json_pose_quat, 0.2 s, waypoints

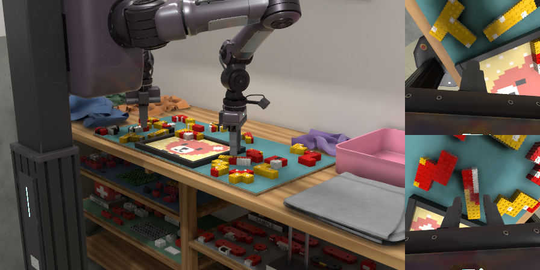R 393 -187 56, 0 0 -100, -85 -53 0, 34. L 322 166 82, 0 1 -100, 87 -50 0, 0. Base. Camera -691 -1253 538, 64 72 -28, 74 -67 -2
{"right": {"position": [0.393, -0.187, 0.056], "rotation": [0.003, -0.873, 0.487, 0.000], "gripper": 0.034}, "left": {"position": [0.322, 0.166, 0.082], "rotation": [0.002, -0.866, -0.500, -0.001], "gripper": 0.000}, "base": [0.000, 0.000, 0.000]}

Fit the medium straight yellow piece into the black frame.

{"right": {"position": [0.393, -0.186, 0.056]}, "left": {"position": [0.322, 0.167, 0.077], "rotation": [0.003, -0.879, -0.477, -0.001], "gripper": 0.034}}
